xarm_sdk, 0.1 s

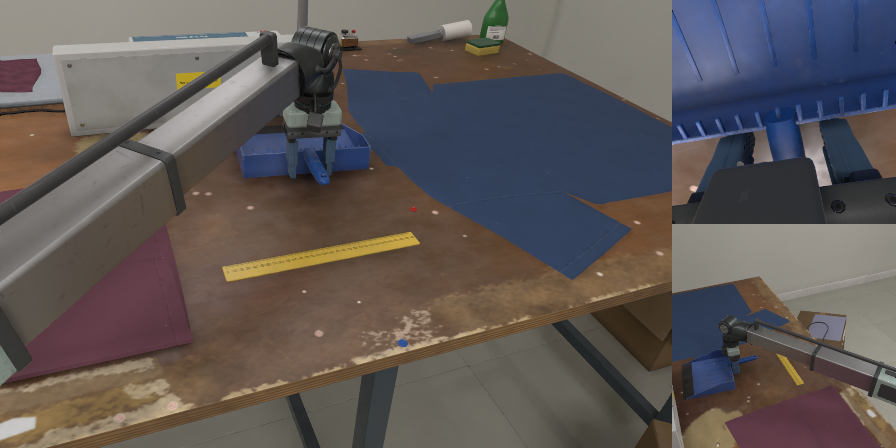R 687 -719 23, 0 0 -100, -11 -99 0, 56. Camera -148 -413 522, 75 -33 -57, -36 -93 6
arm.set_servo_cartesian([687.2, -719.3, 23.3, -179.9, 0.0, -6.4])
arm.set_gripper_position(506)

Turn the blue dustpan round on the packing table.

arm.set_servo_cartesian([687.4, -718.6, 22.8, -179.9, 0.0, -6.4])
arm.set_gripper_position(145)
